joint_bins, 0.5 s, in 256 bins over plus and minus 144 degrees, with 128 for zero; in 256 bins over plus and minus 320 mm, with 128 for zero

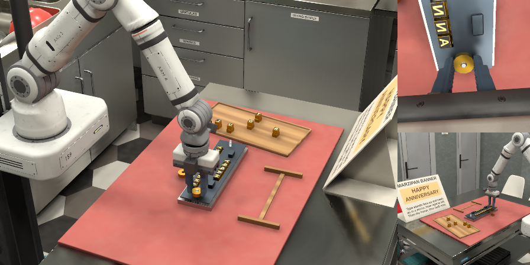R joints 2 37 113 0 30 88, 552 -14 930, 0 0 -100, 100 2 0, 27. Torso joints 587. Base. Camera 1153 -1273 1982, -36 77 -53, 91 41 -2

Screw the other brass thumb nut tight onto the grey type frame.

128 128 128 128 129 128 97 128 128 128 128
